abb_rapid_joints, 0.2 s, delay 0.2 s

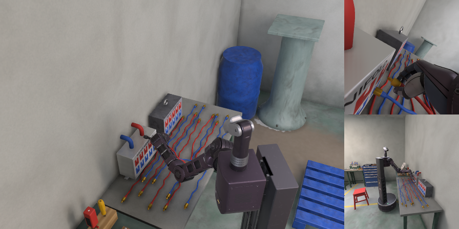R joints 30 16 61 74 -55 -67 69, 324 -637 113, 11 -28 -95, -57 -80 17, 12, tips 13 27 105, 19 53 105, 5 50 105, -9 36 47, -18 35 42. Torso joints 790. Base. Camera 368 852 1508, -6 -78 -62, -99 10 -3
MoveAbsJ [30.1,15.6,60.9,74.3,-55.1,-67.3,68.6], vmax, fine, tool0;
g_MoveTo 11.9;
Set_thumb [13.3,27.1,104.6];
Set_index [19.3,53.2,105.0];
Set_middle [5.5,50.0,104.9];
Set_ring [-9.0,36.3,46.5];
Set_little [-18.5,35.1,42.3];
Set_torso [790.4];
Set_base [0.0,0.0,0.0];

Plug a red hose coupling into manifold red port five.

MoveAbsJ [30.6,15.8,60.6,73.9,-55.3,-67.4,68.7], vmax, fine, tool0;
g_MoveTo 0.0;
Set_thumb [12.4,48.1,96.7];
Set_index [17.9,41.4,101.1];
Set_middle [4.4,41.1,101.1];
Set_ring [-9.2,36.6,46.2];
Set_little [-17.8,34.3,43.0];
